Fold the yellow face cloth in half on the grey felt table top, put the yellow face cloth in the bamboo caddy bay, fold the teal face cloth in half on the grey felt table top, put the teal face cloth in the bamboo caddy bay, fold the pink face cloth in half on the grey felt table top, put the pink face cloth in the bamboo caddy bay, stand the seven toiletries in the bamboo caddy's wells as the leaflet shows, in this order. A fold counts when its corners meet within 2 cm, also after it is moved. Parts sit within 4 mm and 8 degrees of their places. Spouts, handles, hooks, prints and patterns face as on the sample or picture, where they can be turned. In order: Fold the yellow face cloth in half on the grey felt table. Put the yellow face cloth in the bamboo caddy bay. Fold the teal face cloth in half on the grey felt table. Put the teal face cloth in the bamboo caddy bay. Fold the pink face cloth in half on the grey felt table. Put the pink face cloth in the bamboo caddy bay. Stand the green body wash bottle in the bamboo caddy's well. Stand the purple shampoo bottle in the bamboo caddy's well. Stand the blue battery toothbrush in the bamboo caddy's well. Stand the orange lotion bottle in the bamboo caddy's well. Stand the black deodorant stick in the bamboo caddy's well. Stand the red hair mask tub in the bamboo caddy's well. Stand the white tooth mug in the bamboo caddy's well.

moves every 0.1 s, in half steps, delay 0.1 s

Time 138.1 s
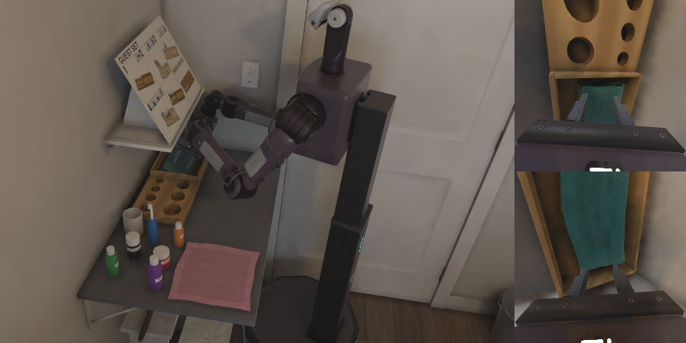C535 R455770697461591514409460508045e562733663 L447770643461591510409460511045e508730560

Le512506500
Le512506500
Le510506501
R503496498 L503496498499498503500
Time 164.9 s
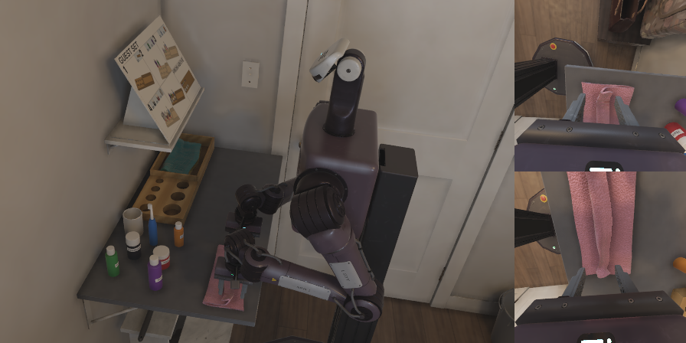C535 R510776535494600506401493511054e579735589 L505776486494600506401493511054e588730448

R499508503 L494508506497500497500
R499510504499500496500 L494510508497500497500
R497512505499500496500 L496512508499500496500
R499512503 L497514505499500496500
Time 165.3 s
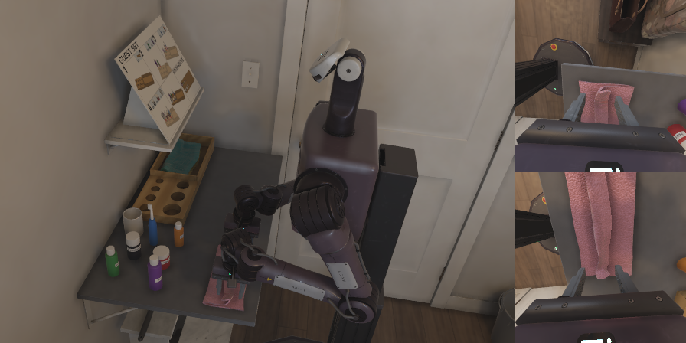C535 R509778536497600505401497512054e581736586 L503778488496600504401496512054e584732450

R500514500499500498500 L499514503
R502516499499500496500 L501514502499500498500
R502516499 L502516499
R503518501499500498500 L502518499501500497500
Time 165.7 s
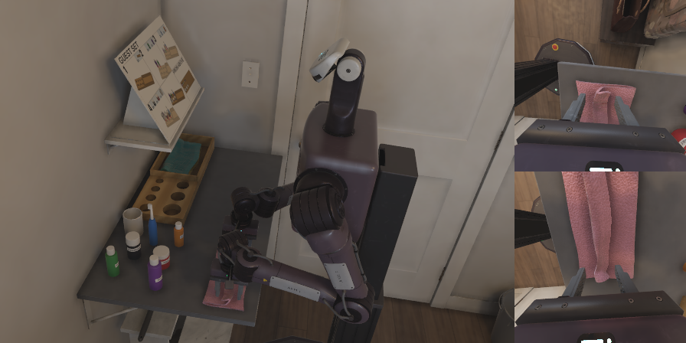C535 R509782536499600504401499512054e583737583 L503781489498600504401498512054e582733449

R502520499 L502518499
R504514499 L502512499
R504508501 L504506499500500500500
R510502499 L512502498
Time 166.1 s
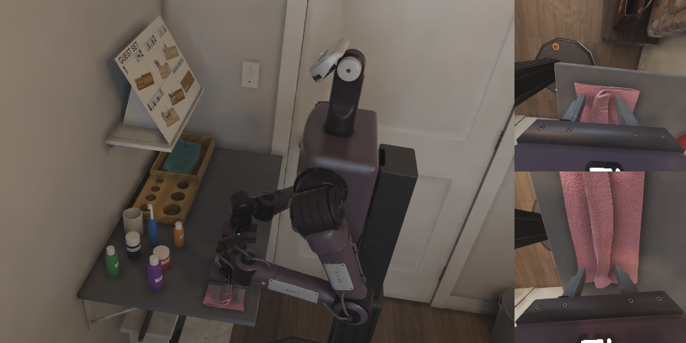C535 R509785536500600503401500512054e584737582 L503785488500600504401499512054e582733448

R516500497 L518500498
R520500498500500500500 L522500497
R522498497 L522500497
R518494498 L516494499
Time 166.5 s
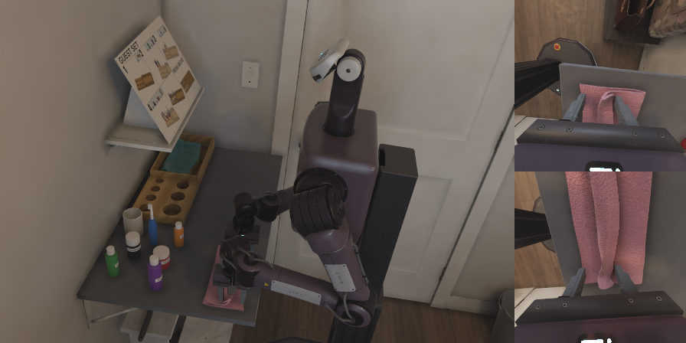C535 R513786536500600503401500512054e586736584 L507785488500600504401499512054e584731445

R514490498 L514492498
R514488498 L514490498
R514486498 L512486498
R514486498501500502500 L515486499501500502500
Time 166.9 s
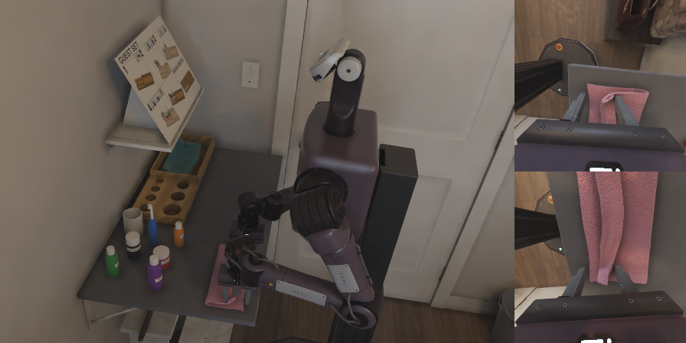C535 R516783535500600503401500512054e586735587 L509783488500600504401499512054e587730444

R513488500501500504500 L515488499
R514490498499500504500e509492514 L514492498499500504500
R516492497499500504500e511492515 L516494497500500506500
R518494496501500504500 L518494496500500506500
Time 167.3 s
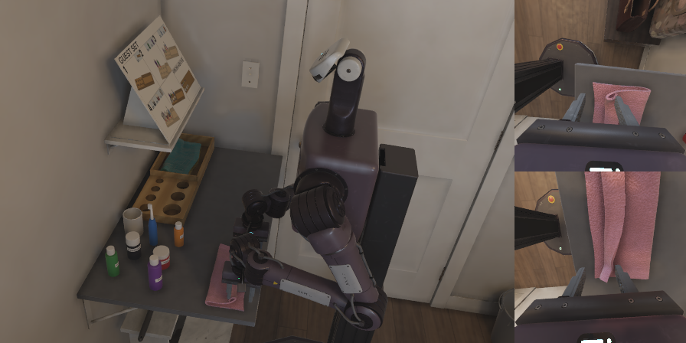C535 R518781535497600503401497512054e588733591 L512781487497600504401496512054e588728437

R518496498501500504500 L518496498501500504500
R516496499500500506500 L516498499501500504500
R518498498 L516498499501500504500
R514498498501500504500 L516498497501500504500
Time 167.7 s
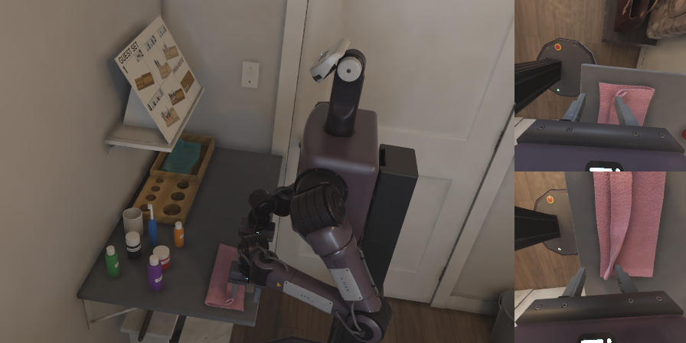C535 R522780535494600504401493512054e588731596 L516781487493600504401493512054e587726428

R512498498 L514498498
R510500499501500502500 L510500499501500502500
R508500498 L506500500
hold
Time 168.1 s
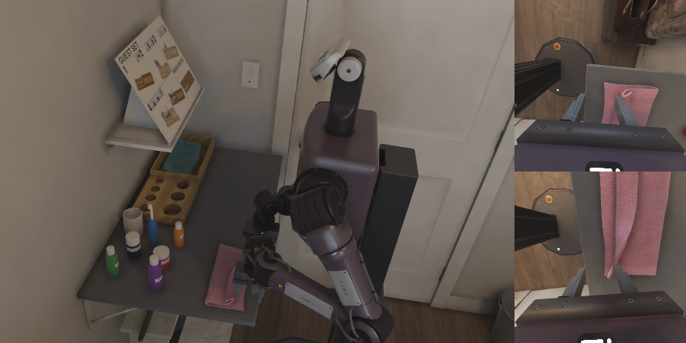C535 R524780534492600505401491512054e587730599 L518780487491600505401491511054e585724423

hold
L504500499
hold
hold
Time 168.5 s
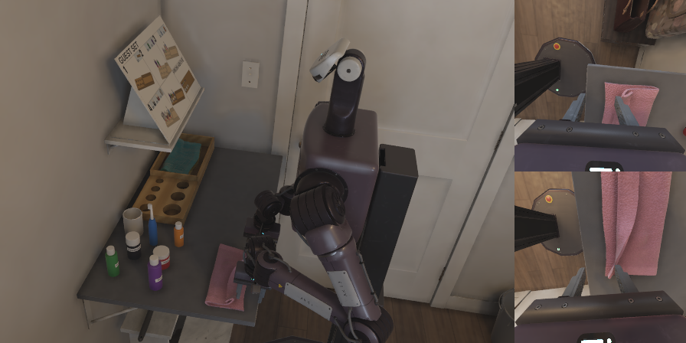C535 R524780534492600505401491512054e587730599 L518780487492600505401491511054e585724422

hold
Le492498490
Le487496481
Le486494475
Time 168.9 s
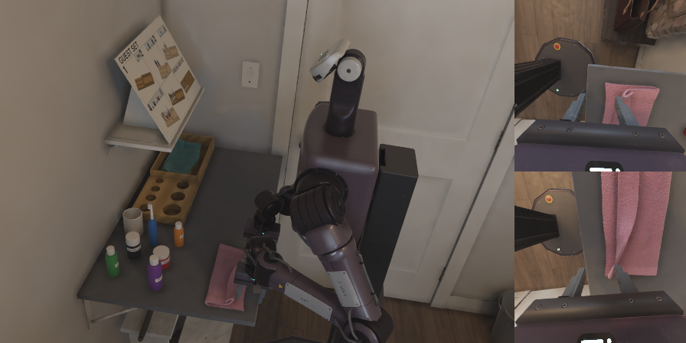C535 R524780534492600505401491512054e587730599 L518780487492600505401491511054e585724422

L500498500e481492468
L500496500
L502494499
L501488502504500499500
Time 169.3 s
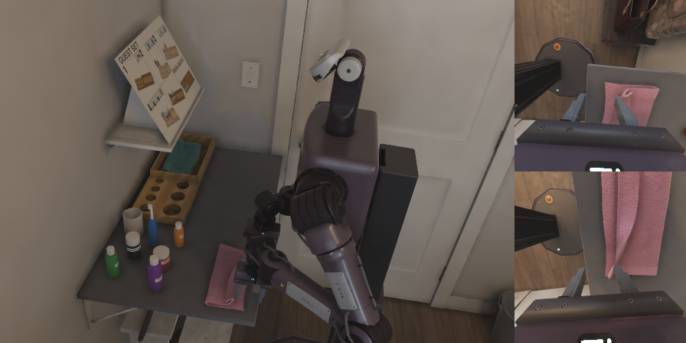C535 R524780534492600505401491512054e587730599 L518780487492600505401491511054e583723418

L499482504506500498500
L497482505506500498500
L494486506505500496500
L489492506507500496500
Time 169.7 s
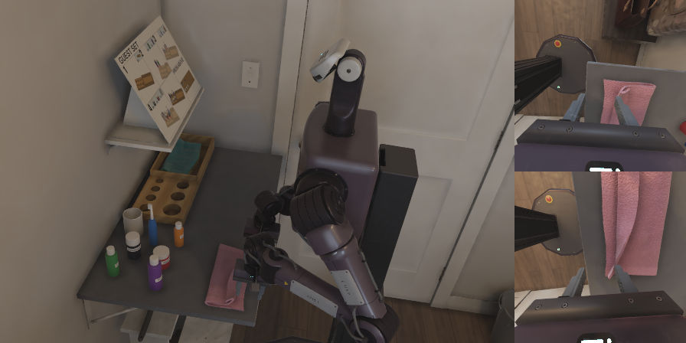C535 R524780534492600505401491512054e587730599 L517777488493599509401492511054e591723428

L484496508507500496500
L482498510507500496500
L479498513505502496500
L477498512505502496500
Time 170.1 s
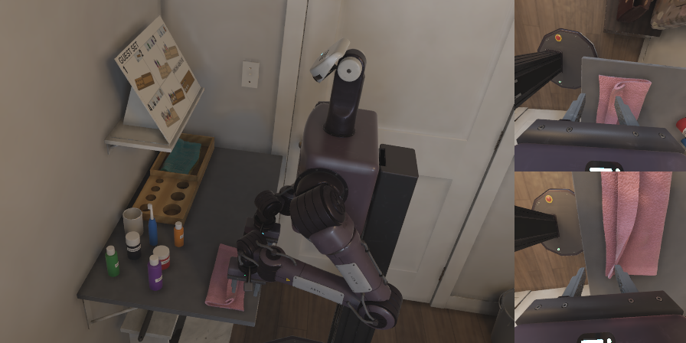C535 R524780534492600505401491512054e587730599 L514776490497599514401496511054e595725444

L476498510505500496500
L477500507503500497500e484512535
L479504507501500497500e481512519
L481510506501500497500e482512516
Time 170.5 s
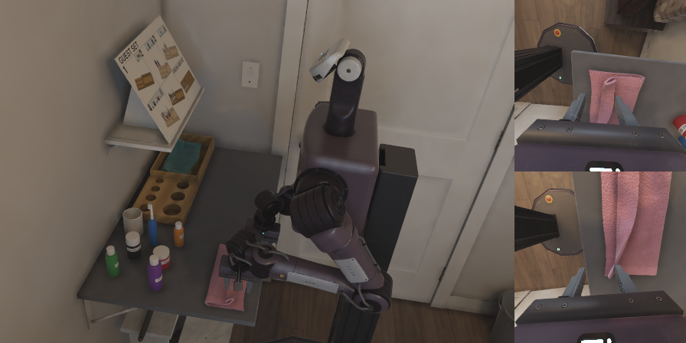C535 R524780535492600505401491512054e587729599 L508776492500598517401498512054e592727454

L485516505504500499500e485510513
L489518504502500499500
L494520502
L500524500500500500500
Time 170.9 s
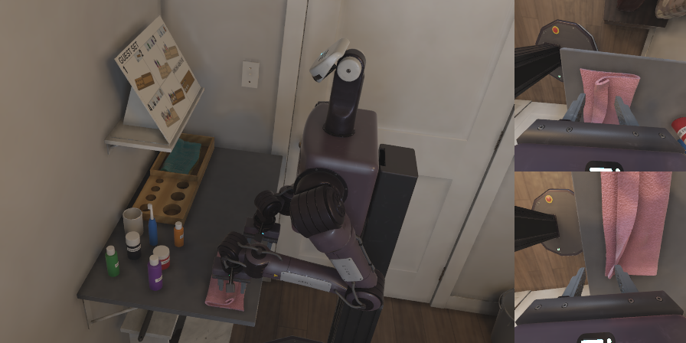C535 R524780534492600505401492512054e587730599 L505780493502598519401500512054e589729456

L501526497
L506522498
L512514498
L516506499
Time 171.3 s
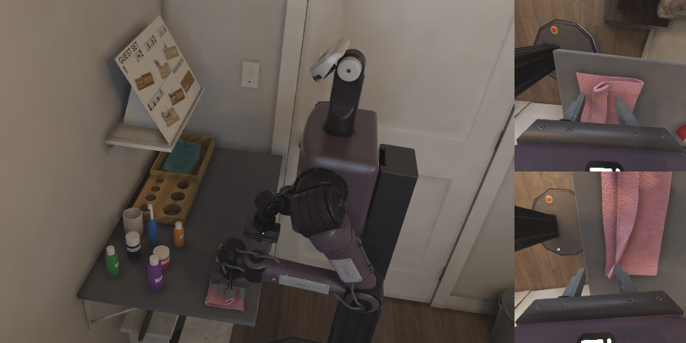C535 R524780534492600505401491512054e587730599 L505785493502598519401500512054e590729454

L518502496
L516500497
L512498498
L508498498
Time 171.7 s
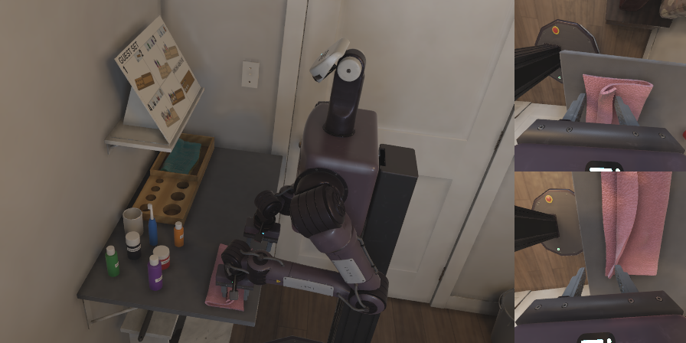C535 R524780534492600505401491512054e587730599 L508786493502598519401500512054e592727452

hold
L502500499
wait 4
L501500497
hold
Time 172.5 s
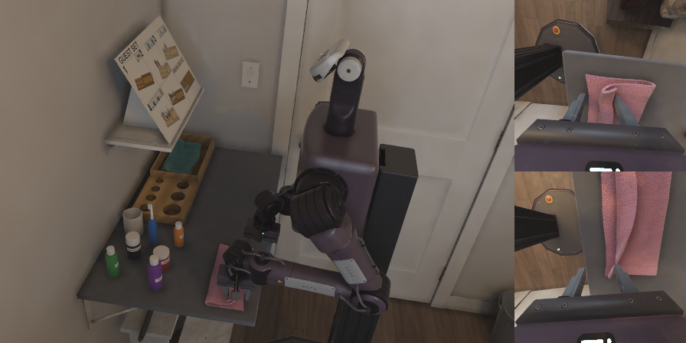C535 R524780534492600505401491512054e587730599 L509786493502598519401500512054e592727452

hold
L504498499
L506496498
L508494499
L510494499
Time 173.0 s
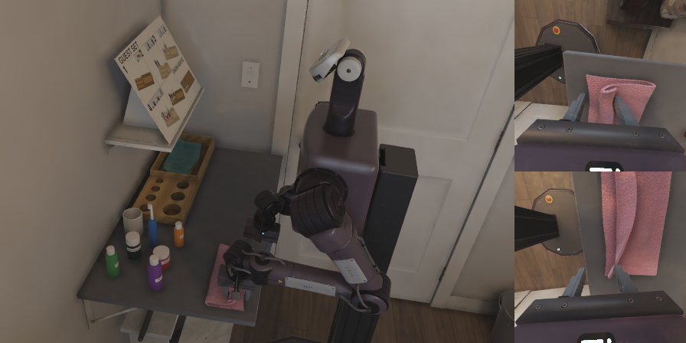C535 R524780534492600505401491512054e587730599 L510785493502598519401500512054e593727452

L510492499
L510490499
L512490498
L514490498
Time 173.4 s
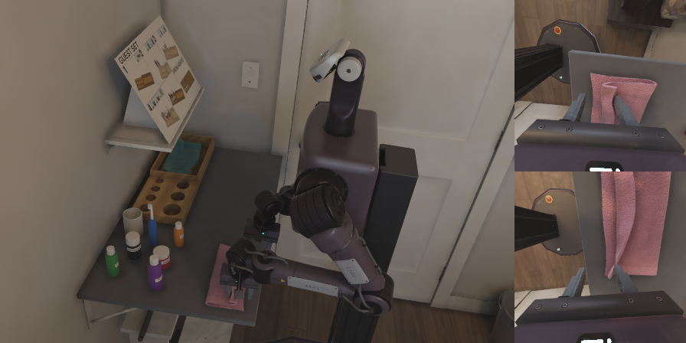C535 R524780534492600505401491512054e587730599 L511783493502598519401500512054e595726450

L514492498
L514494498
L514496498
R502500499 L516496497
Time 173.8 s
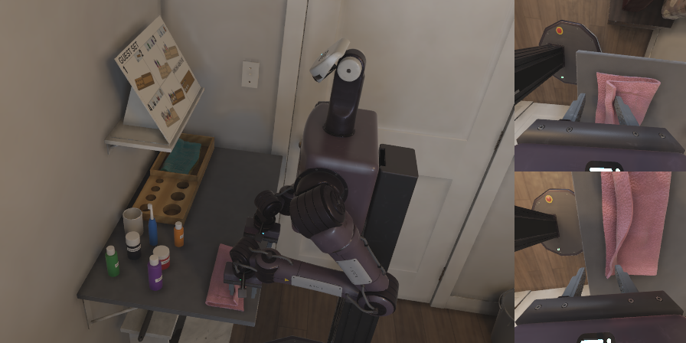C535 R524780534492600505401491512054e587730599 L514782492502598519401500512054e597724448

R502502499 L516498497
R504504501 L516500497
R506506500499500498500 L514502498501500502500
R508508498 L514504498501500504500
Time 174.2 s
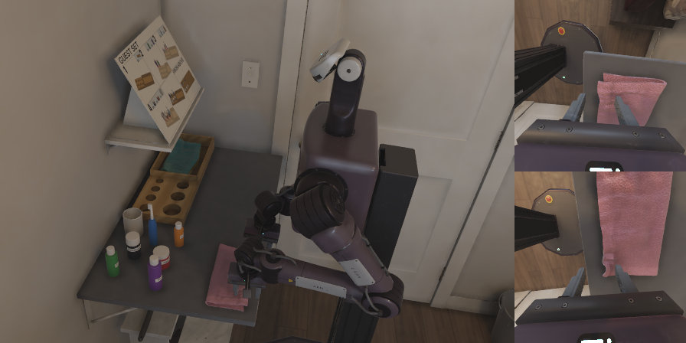C535 R525781535492600504401492512054e588730598 L517782492502598519401499512054e599722445

R508508498499498498500 L514504498
R508508499499498498500 L514504498501500502500
R508506498499500498500 L512504498
R506504498 L508504499501500502500
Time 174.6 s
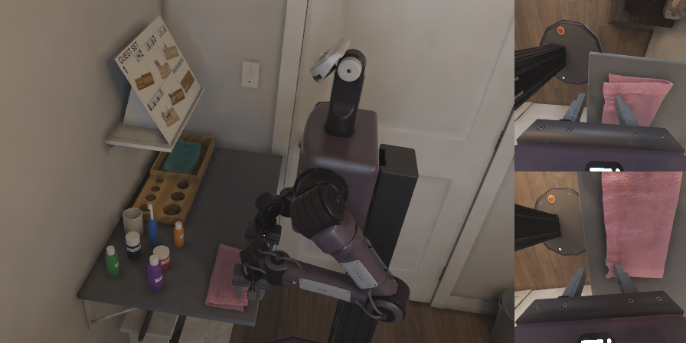C535 R526783534494600504401494511054e589730597 L520783491500598519401498512054e600720440

R506502498 L506504500
R504500499499500498500
R502500499 L504500499
hold
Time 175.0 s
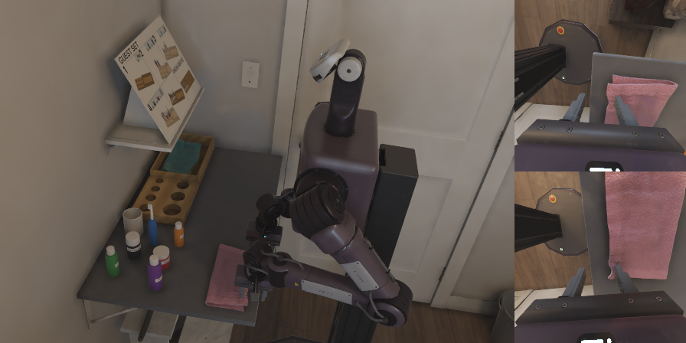C535 R527783534495600503401495511054e590730597 L521784491499598519401497512054e600719438

hold
L500500500
hold
R500494500 L499496498
R498490501502500499500 L497490499498498501500
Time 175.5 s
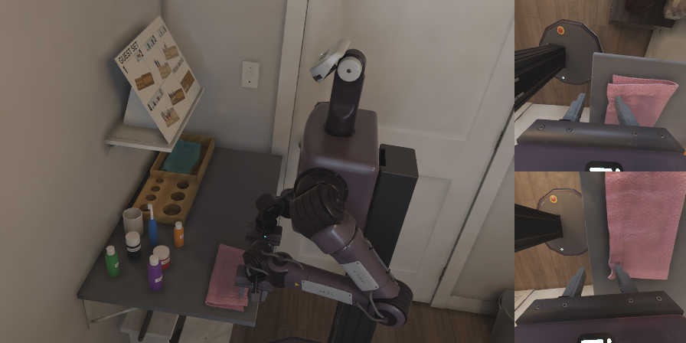C535 R527783534495600503401495511054e590730597 L521783491499598519401497512054e600719438

R494486502 L496486499496498501500
R492484502501502497500 L492484496496500501500
R488486502 L491486497496500501500
R485490505499500498500 L485488499494500502500
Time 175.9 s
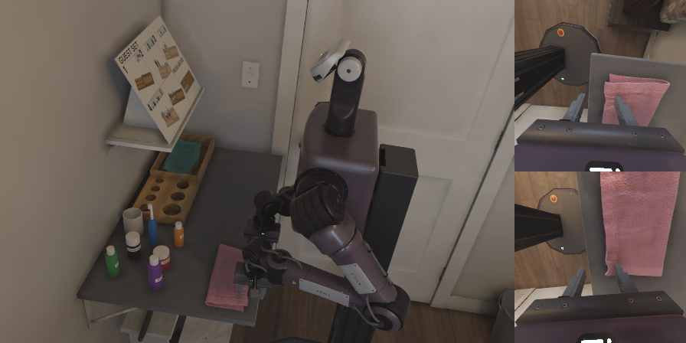C535 R525780535496600504401496512054e588731596 L519780491498599516401496511054e597721434

R479492507 L480492496494500502500
R477494507 L477496495494500500500
R475496508498500501500 L475496495494500500500
R475498508 L473498496494500502500
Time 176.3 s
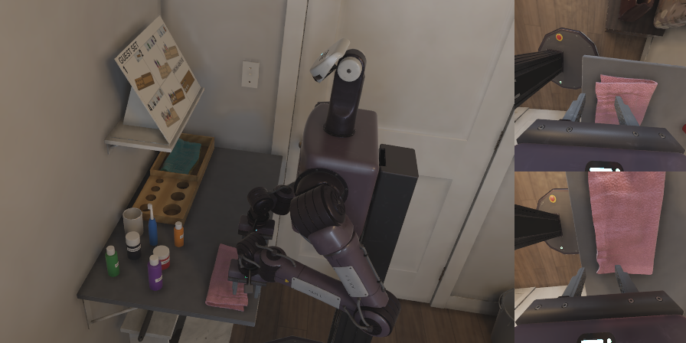C535 R520779536497600503401497512054e588733592 L514779490498599512401496511054e591726435

R477500507498500501500 L473500494494500502500
R477502507 L475502494494500500500
R480506509498500501500 L477506493494500500500
R482512508496500501500 L479512494494500502500
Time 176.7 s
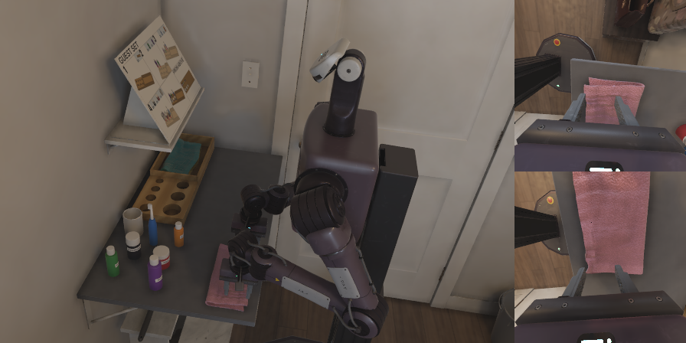C535 R514780538497600502401497512054e589735587 L508780489497600507401496511054e585730437

R489518504 L488518496
R496518501 L497518497
R500518500 L500518500
R502518499 L500518500
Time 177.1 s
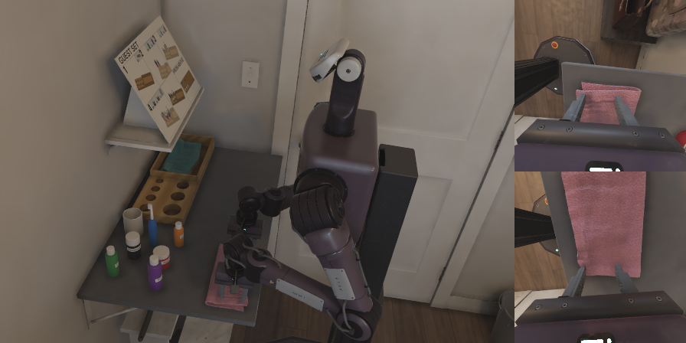C535 R512784539497600500401497512054e590735583 L506784488497600506401496511054e583731436

R503514501 L502514499
R500510500 L502508499
L503504501
R502500499
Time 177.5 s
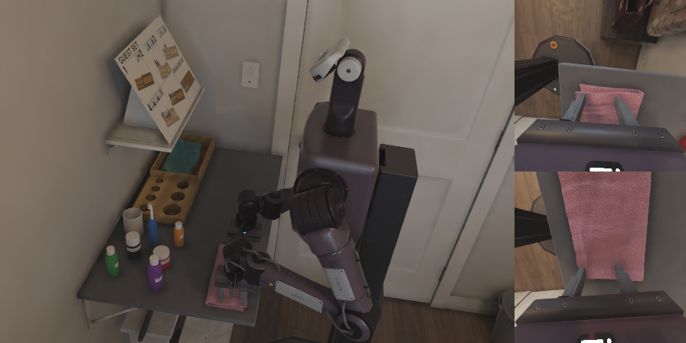C535 R512786539497600501401497512054e591735582 L506786488497600506401496511054e583731435

hold
hold
R502500499 L502502499
R503502501501500502500 L502502499499500498500
R501502504 L501502497
